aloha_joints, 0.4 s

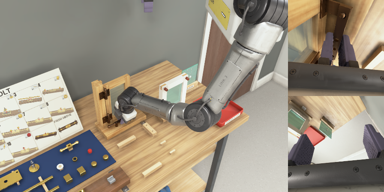R joints 129 -19 140 144 92 41 72, 297 -342 438, 0 0 -100, 0 -100 0, 94. L joints 20 8 -50 72 26 -61 73, 449 0 54, 17 -29 -94, -49 81 -33, 14. Torso joints 651. Camera 461 921 977, -9 -75 -65, -99 12 0
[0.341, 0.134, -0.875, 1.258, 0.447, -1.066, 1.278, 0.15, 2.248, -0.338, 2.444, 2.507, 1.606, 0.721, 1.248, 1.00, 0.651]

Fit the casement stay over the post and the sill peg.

[0.341, 0.129, -0.875, 1.237, 0.446, -1.049, 1.271, 0.31, 2.248, -0.338, 2.444, 2.507, 1.606, 0.721, 1.248, 1.00, 0.651]
